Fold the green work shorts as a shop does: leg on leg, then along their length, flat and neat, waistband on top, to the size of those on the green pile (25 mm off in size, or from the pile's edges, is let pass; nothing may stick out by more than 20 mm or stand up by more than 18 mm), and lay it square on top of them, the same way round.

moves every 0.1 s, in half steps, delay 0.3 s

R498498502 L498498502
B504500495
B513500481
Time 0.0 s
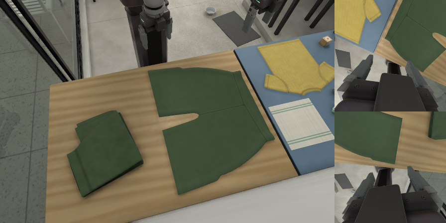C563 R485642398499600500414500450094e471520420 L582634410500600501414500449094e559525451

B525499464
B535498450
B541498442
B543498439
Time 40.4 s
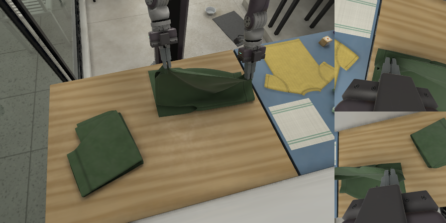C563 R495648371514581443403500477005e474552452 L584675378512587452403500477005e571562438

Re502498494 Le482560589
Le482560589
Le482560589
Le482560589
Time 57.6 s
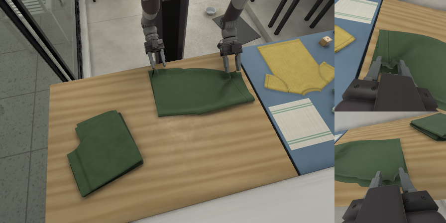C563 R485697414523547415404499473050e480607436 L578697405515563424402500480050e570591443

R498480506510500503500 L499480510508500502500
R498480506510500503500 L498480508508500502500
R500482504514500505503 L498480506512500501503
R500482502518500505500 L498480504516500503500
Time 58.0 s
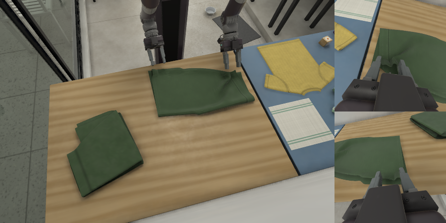C563 R484693416522556420404500473050e480599434 L577692408514568428402500480050e570585443

R500478498522500505500 L500480502518500505500
R502478496522500505500 L500478500518500505500
R504476492520500507500 L500476500518500503500
R503474490520502507500 L500476498518500503500
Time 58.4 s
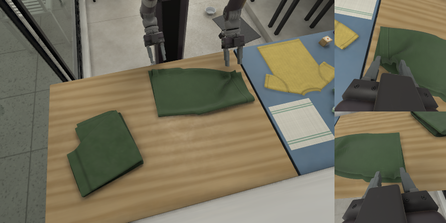C563 R484689416520567428404500473053e481587431 L577689408513576436402500480053e570575443

R503472488522502505500 L500474496518500503500
R503470486522500505500 L500474494518500503500
R503470484522500507500 L502472492520500505500
R503472484520500505500 L502474492518500505500
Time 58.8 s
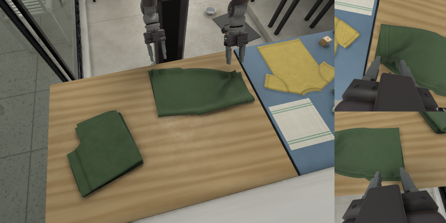C563 R485683413516580442404500473053e482572430 L577683408510585449402500480053e570565443

R504482492512500503500e500464492 L502482496510500501500e500484504
R502492498
hold
hold
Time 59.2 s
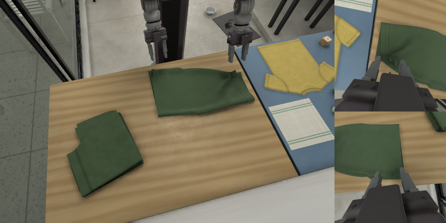C563 R486679410513587452404499473053e482560429 L578679406508590458402500480053e570558444

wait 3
R498498500 L500500500
hold
R500500500
hold
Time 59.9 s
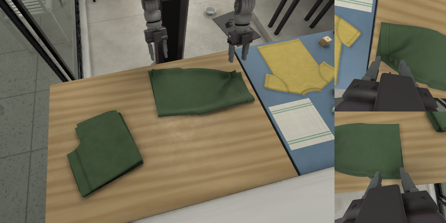C563 R486678410513587452404499473053e482560429 L578679406509590458402500480053e570558444

R500498502
R500500502502500500500 L498500502502500500500
R500502502504500500500 L498504500504500502500
R500508502508502502503 L498508500506498502503
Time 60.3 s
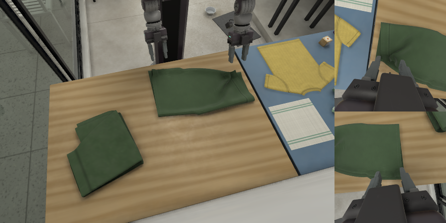C563 R486679410513587452404499473053e482560428 L578679406509590458402500480053e570558444

R500512504512502501500 L498510500510498501500
R500514506514502503500 L496514496512500503500
R500518504518502503500 L496518496514498505500
R502522504520502503500 L496520498518498505500
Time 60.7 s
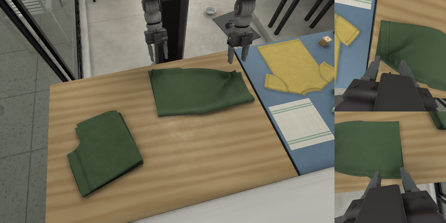C563 R486681410512590457403500474056e482560428 L577681405508593463402500479056e570559443

R502524504522502505500 L496522498520498505500
R502526506524502505500 L494526498518498505500
R502526506522502505500 L492526496518498505500
R500524506520502505500 L494526496518500503500
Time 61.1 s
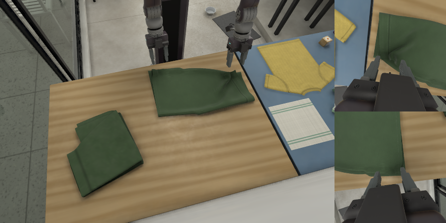C563 R486686411508595471403501476056e483561425 L577686404505597476402499478056e570563439

R502526506518502503500 L494526496514500503500
R502528504516500503500 L492526496512500503500
R502526504516500505500 L492526496514500501500
R502526504514500505500 L494526498512500501500
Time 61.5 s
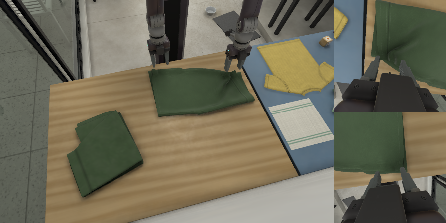C563 R487693412504599488403501478056e484565422 L575693403501600490403499477056e570570435

R500524504512500503500 L496526500510500503500
R500524504508500502500 L498524502508500502500
R498524504 L500524502
R500522502 L500522500
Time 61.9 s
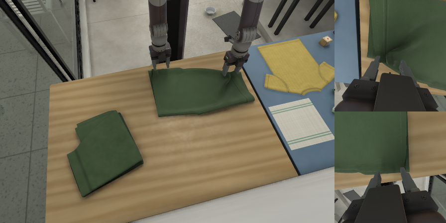C563 R487698412501600498403500477056e486571419 L574698402500600499403500477056e569577432

R500520502500500500500 L500520500
R500518502 L500516502
R500514500 L500514502
R498510502 L500510502
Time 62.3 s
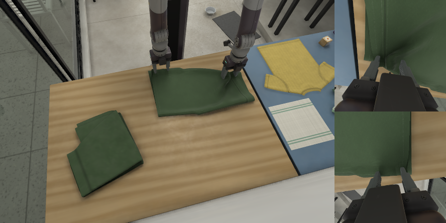C563 R487704413500600500403500477056e486576418 L574704402500600501403500477056e569583432

R500506500 L498506502
L498504502
R500500502
hold
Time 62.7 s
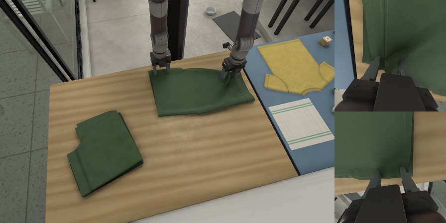C563 R487707412500600500403500477056e486579417 L574707402500600501403500477056e569585431

hold
R498502502 L500502502
R498506502 L500506502
R500506502 L500506502
R500504500 L500504502
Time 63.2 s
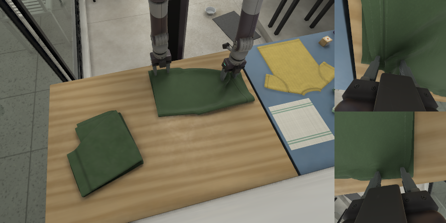C563 R487707412500600500403500477056e486580417 L574707402500600500403500477056e569586431

R500502500 L500502502
R500500502
hold
hold
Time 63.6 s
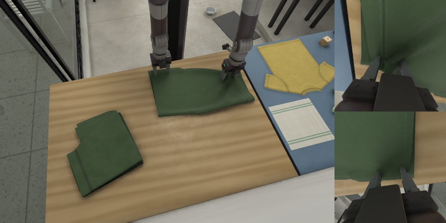C563 R487708412500600500403500477056e486581417 L574709402500600501403500477056e569587431

hold
R500500502 L500500502
hold
R500502502 L498500502
hold
L500500502
R498500500500500500505 L500502502500500500508
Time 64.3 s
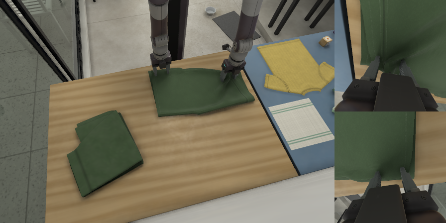C563 R487709412500600500403500477056e486581417 L574709402500600500403500477056e569587431

L502500502
R496500500500500500505 L506500502500500500506
L508500504
R496500502500500500504 L506500504498500500506
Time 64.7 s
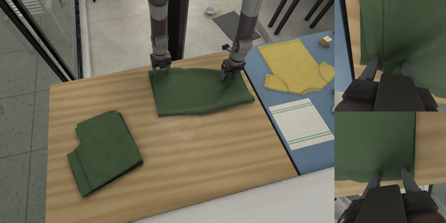C563 R487709412500600500403500477061e486582417 L574709402500600501403500477064e569588431

R494500500 L506500504
R494500500500500500504 L506500504500500500506
L506502504
R496502500500500500504 L506500504500500500506
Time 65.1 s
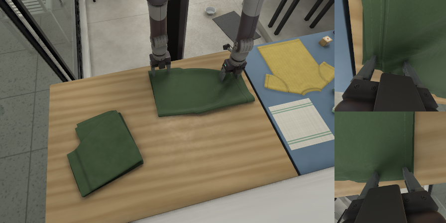C563 R486709412500600500403500477069e485582416 L576709403500600500403500477076e570588432

R494500500 L508500504
R494500500500500500504 L508500504500500500506
L506500502
R496500500 L504500502
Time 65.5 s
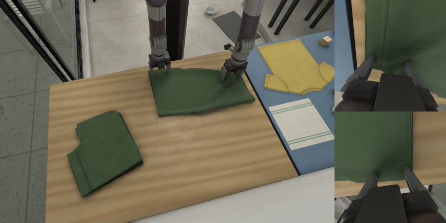C563 R485709412500600500403500477076e484582416 L577709403500600500403500477088e571588432

L504500502
L502500502
R498502502
hold
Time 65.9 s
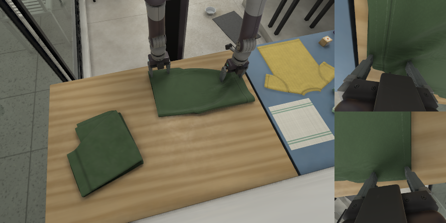C563 R485709412500600500403500477080e484582416 L578709403500600500403500477094e572588432

R498500502
R498498502 L500496502
R498492502 L500490502
R498486502 L500484502
R500480502498500500496 L500478502500500500492
R500474502 L498474502
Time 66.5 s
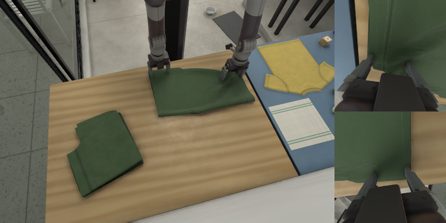C563 R484709412500600500403500477080e484581416 L578709403500600500403500477094e572587432

R502472502500500500491 L498474504500500500486
R508470500 L494474502
R514470497500500500496 L492474500500500500493
R514474497 L492478502
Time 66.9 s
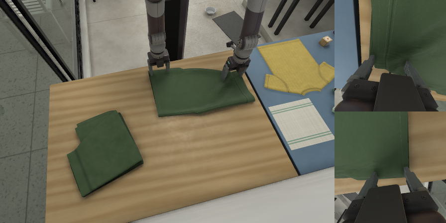C563 R485703412500600499403500477069e484576417 L578704404500600500403500477072e572582432

R510480498 L494484502
R506488498 L496492502
L498496502
hold
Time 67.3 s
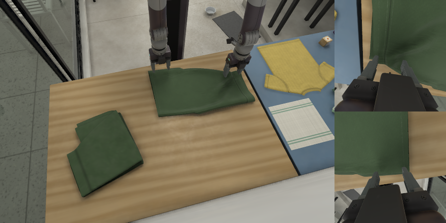C563 R487698411500600499403500477065e485571418 L577699404500600500403500477065e571578433

hold
L496500502500500502487
L492500502498500502474
L492502502
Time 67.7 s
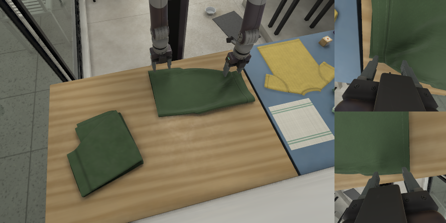C563 R488698410500600500403500477065e486570419 L576699404500600500403500477063e571578433

L492504502500500500487
L494504502
L496506502
L496508504
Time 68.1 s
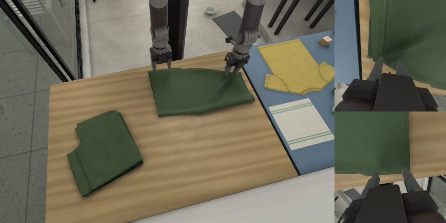C563 R488698411500600499403500477065e486570419 L575700404499600500403499477026e570578433

L498510504
L498514504
L500514502498500500497
L500512500
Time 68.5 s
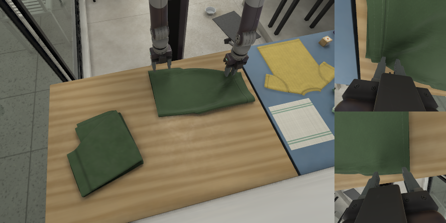C563 R488698411500600499403500477065e486570418 L574702404499600500403499477026e570580432

L500514502500500500500
L500512502
L500510502
L500510502
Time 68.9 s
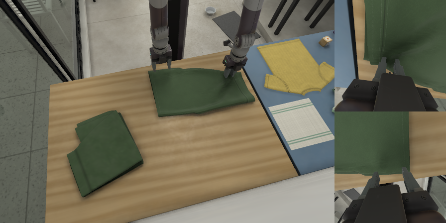C563 R488698410500600499403500477065e486570418 L574705404499600500403499477023e570583432

L500510502
L500506502
hold
hold
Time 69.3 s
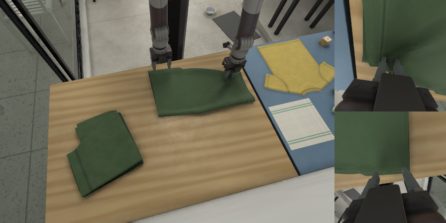C563 R488698410500600499403500477065e486570418 L574708404499600500403499477023e570586432

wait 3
L500500502
hold
L500500502500500500507
L502502502
L504500502500500500506
L506498504
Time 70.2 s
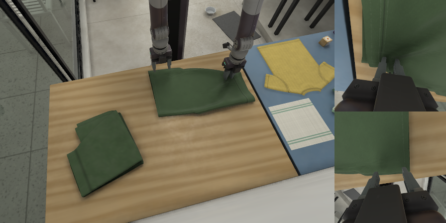C563 R488698411500600500403500477065e486570418 L575709404499600500403499477030e570586432

L508500504500500500506
L508502504
L508500504500500500506
L508500504
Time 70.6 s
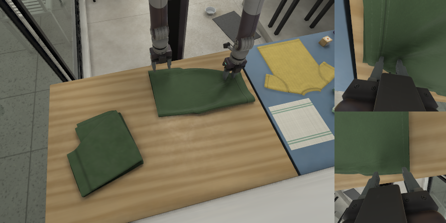C563 R488698410500600499403500477065e486570418 L576709405499600500403499477042e571587432

L506500504500500500506
L506500504
L508500504500500500507
L508502504
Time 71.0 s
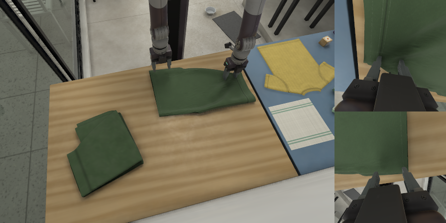C563 R488698410500600500403500477065e486570418 L577709405499600500403499477053e572587432

L506502504500500500506
L506500504
L508500504
hold
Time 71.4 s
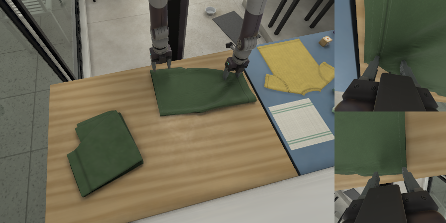C563 R487698411500600499403500477065e486570418 L579709405499600500403499477066e573587432

hold
hold
L500494502
L500490504
